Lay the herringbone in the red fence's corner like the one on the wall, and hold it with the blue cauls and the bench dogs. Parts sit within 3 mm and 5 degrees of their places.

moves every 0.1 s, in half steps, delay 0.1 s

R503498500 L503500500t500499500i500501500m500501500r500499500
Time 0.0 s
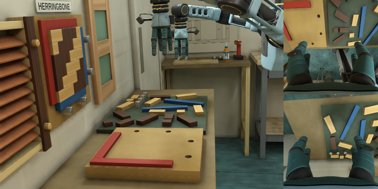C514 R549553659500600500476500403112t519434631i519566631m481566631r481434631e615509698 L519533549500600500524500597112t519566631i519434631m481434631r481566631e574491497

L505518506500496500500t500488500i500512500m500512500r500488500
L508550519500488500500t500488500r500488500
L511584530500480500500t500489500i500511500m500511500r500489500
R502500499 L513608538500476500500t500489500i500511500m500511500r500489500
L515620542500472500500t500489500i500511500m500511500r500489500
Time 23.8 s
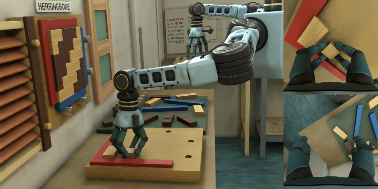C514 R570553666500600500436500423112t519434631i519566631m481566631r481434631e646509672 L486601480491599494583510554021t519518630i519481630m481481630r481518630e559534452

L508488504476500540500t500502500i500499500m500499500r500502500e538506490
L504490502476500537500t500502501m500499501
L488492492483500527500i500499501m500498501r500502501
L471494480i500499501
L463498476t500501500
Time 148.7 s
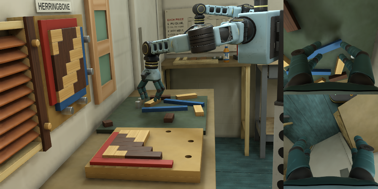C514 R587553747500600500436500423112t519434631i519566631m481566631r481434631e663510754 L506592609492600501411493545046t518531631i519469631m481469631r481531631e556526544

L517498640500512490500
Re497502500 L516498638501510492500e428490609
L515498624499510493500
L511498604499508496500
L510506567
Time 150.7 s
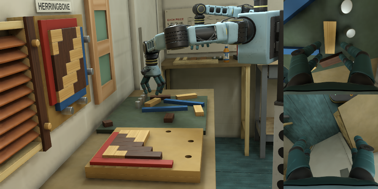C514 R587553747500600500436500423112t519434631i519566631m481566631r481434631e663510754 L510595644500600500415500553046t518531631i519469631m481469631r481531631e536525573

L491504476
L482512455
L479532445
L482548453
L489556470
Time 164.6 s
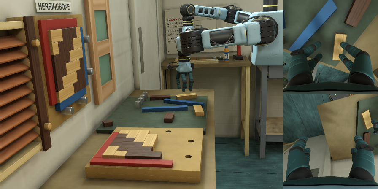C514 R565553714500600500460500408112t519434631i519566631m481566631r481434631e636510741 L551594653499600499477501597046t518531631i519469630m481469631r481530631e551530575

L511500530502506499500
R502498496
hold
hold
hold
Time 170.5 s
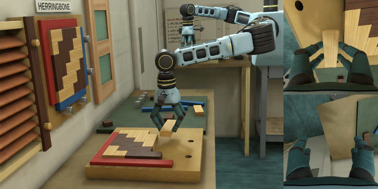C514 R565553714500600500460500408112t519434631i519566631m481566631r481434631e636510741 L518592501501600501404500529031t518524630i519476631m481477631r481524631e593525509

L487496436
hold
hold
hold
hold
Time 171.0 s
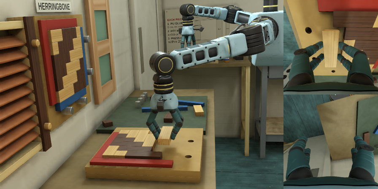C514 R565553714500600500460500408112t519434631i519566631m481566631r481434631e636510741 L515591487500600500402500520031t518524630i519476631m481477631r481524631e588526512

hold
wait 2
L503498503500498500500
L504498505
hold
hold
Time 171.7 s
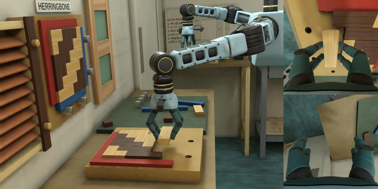C514 R565553714500600500460500408112t519434631i519566631m481566631r481434631e636510741 L515592488500600500402500519031t518524630i519476631m481477631r481524631e588526512

hold
L504520502500502500500
L504542502
L504556502
L501550502500502500500
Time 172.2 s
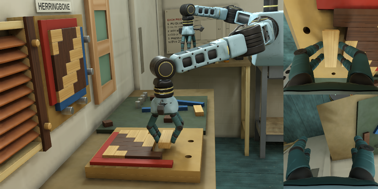C514 R565553714500600500460500408112t519434631i519566631m481566631r481434631e636510741 L515596488500600500402500520031t518524630i519476631m481477631r481524631e587526512

L501532502
hold
hold
hold
hold
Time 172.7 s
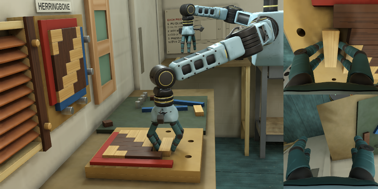C514 R565553714500600500460500408112t519434631i519566631m481566631r481434631e636510741 L515602488500600500402500521031t518524630i519476631m481477631r481524631e585527513

hold
Lt500497499i500506498m500506498r500494498
Lt500501500i500501500m500500501r500501500
L504498502501500502500t500502500i500498500m500498500r500502500
L504498502501500504500t500503500i500496500m500496500r500503500
L504494499504500517500
L506488501507498531500m500497500r500502500
L507482499508498542500t500501500i500498500r500502500
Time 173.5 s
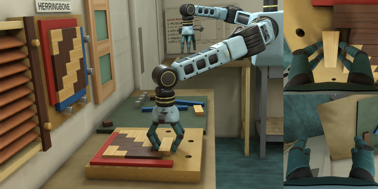C514 R565553714500600500460500408112t519434631i519566631m481566631r481434631e636510741 L515601488495600501402495521038t518527630i519473631m481473631r481527631e587527512

L506482501511498545500t500501500
L490486498506500533500
L473492496505500519500t500501501
L465496498
L467500501
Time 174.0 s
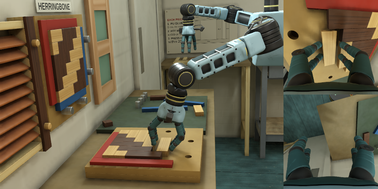C514 R566553714500600500460500408112t519434631i519566631m481566631r481434631e636510741 L512599487472596506406471519041t518529631i519471631m481471631r481528631e598524507

L480498503
hold
L501496502
hold
hold
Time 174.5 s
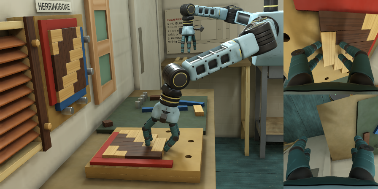C514 R565553714500600500460500408112t519434631i519566631m481566631r481434631e636510741 L509599487471596506406471519043t518529631i519470631m481470631r481528631e594525509

hold
Li500502501
L506498501t500502500i500500501m500500499r500502501
L512496498
L510482510
L504458530499500498500r500501500
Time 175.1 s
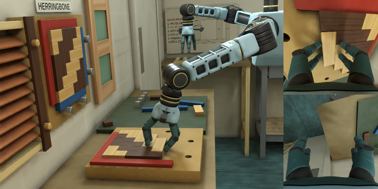C514 R565553714500600500460500408112t519434631i519566631m481566631r481434631e636510741 L509599488471596506406471519044t518530631i519470632m481470631r481530631e595525509

L492450563499498496500m500499501
L479462599499498493500
L471482623499496493500
L467496637499496493500i500500499
L469502640501496492500
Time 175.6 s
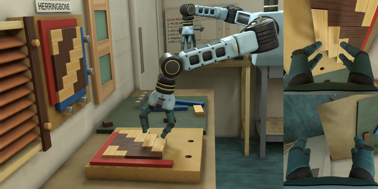C514 R565553714500600500460500408112t519434631i519566631m481566631r481434631e636510741 L507592502474597505405474518045t518531631i519470632m481469631r481531631e595524508

L471502639501496492500
L479502640500496490500
L489500642500496490500
L506502641498496491500
L525502639499496493500
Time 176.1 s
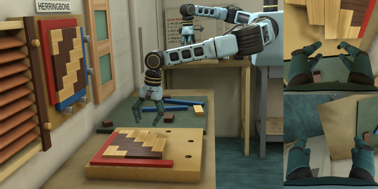C514 R565553714500600500460500408112t519434631i519566631m481566631r481434631e636510741 L501593531481598504403481515045t518531631i519470631m481469631r481531631e585526513

L545502633499496493500
L563502626501496492500
L578500619500496490500
L589502611500496490500
L600502605500496490500
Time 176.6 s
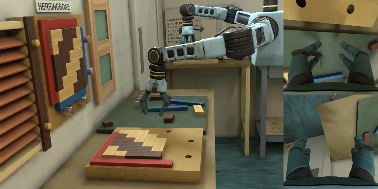C514 R565553714500600500460500408112t519434631i519566631m481566631r481434631e636510741 L510594559486599502402486512045t518531631i519470631m481469631r481531631e581528516

L606502597501496489500e489498506
L613502589501496489500e489498506
L618502583500496490500e488498507
L623502576498496488500
L624502572498496488500
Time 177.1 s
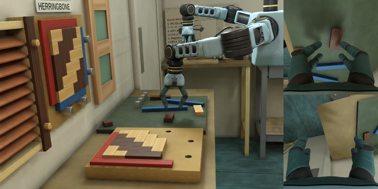C514 R565553714500600500460500408112t519434631i519566631m481566631r481434631e636510741 L532594580493600501401493509045t518531631i519470631m481469631r481531631e579528517

L618502567498496488500
L608502557500496490500
L581502543
L547500524501498494500
hold
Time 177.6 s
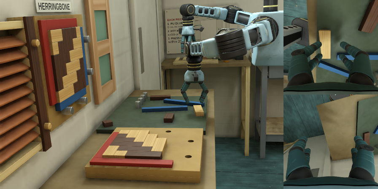C514 R565553714500600500460500408112t519434631i519566631m481566631r481434631e636510741 L555595594499600499400499506045t518531631i519470631m481469631r481531631e575529520

hold
hold
L502500499
hold
hold
L503500497
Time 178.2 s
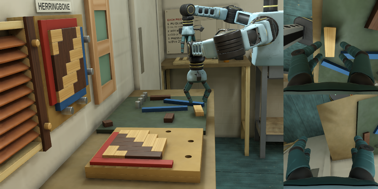C514 R565553714500600500460500408112t519434631i519566631m481566631r481434631e636510741 L557595595500600500400500506045t518531631i519470631m481469631r481531631e574530521

hold
hold
hold
L504526499
L507552499500502500500
L507564499
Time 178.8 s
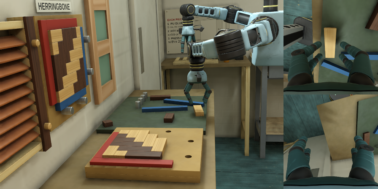C514 R565553714500600500460500408112t519434631i519566631m481566631r481434631e636510741 L558597594500600500400500506045t518531631i519470631m481469631r481531631e575530521

L504558499
L504536499
hold
L503504500501500502500
hold
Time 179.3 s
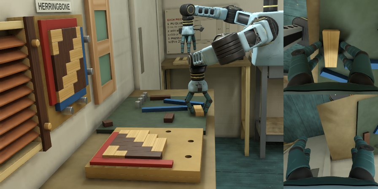C514 R565553714500600500460500408112t519434631i519566631m481566631r481434631e636510741 L558606594500600500400500506045t518531631i519470631m481469631r481531631e574533522

hold
hold
Lt500495500i500505501m500506500r500495500
hold
Lt500494500i500505500m500506500r500495500
Lt500495500i500505500m500505500r500494500
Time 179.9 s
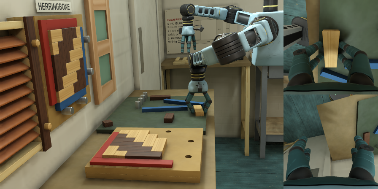C514 R565553714500600500460500408112t519434631i519566631m481566631r481434631e636510741 L558607594500600500400500506037t518526631i519474632m481473632r481527631e574533522

L502498499500502500500t500496499i500506499m500506499r500494499
L502492499t500493498i500511497m500511497r500490497
L502464499500500500500t500491497i500515495m500514495r500487496
L502432496
L498404478m500513496
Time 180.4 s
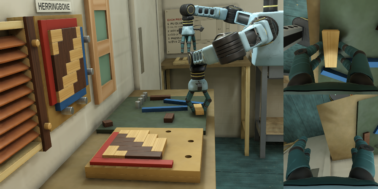C514 R565553714500600500460500408112t519434631i519566631m481566631r481434631e636510741 L558604594500600500400500507031t518523631i519476631m481477631r481524631e574532522

L496394454500502500500i500513496
L491402425
L486416403500504500500
L484426390
L484430384499504498500e600482455
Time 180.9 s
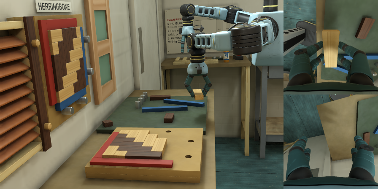C514 R565553714500600500460500408112t519434631i519566631m481566631r481434631e636510741 L556584581500600501400500508031t518523631i519477631m481477631r481524631e586525513

L484432384e595492465
L484434384499504498500e587502474
L483440380
L484450377498504501500
L483462373
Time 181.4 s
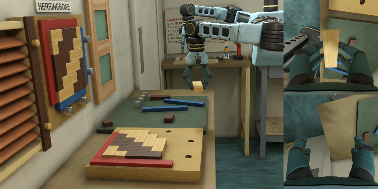C514 R565553714500600500460500408112t519434631i519566631m481566631r481434631e636510741 L552570557500600501401500511031t518523631i519477631m481477631r481524631e607523505

L481474371498504501500
L482488369
L480500367497504500500e530502499
L480512367e523502500
L482520369497504500500e517506499
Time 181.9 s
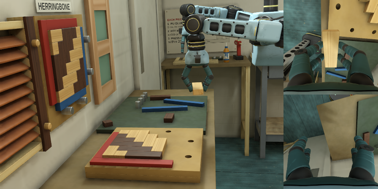C514 R565553714500600500460500408112t519434631i519566631m481566631r481434631e636510741 L547566529500600501401500513031t518523631i519477631m481477631r481524631e619523504

L483530370
L483536370498504501500
L483542373
L484548374497504503500
L484552377e474506500
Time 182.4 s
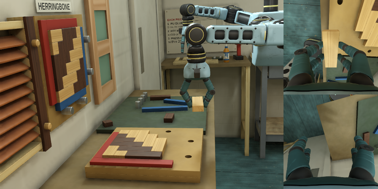C514 R565553714500600500460500408112t519434631i519566631m481566631r481434631e636510741 L543574502501600502401500516031t518523631i519477631m481477631r481524631e620523504

L485556379e464512500
L484558382496502501500
L485560386496504501500
L487556398
L490548413
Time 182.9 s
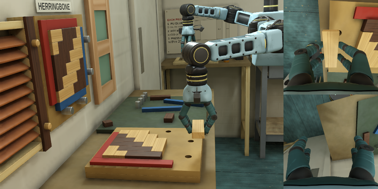C514 R565553714500600500460500408112t519434631i519566631m481566631r481434631e636510741 L539586477501600501402500518031t518523631i519477631m481477631r481524631e611524505

L493530444497502503500
hold
hold
hold
hold
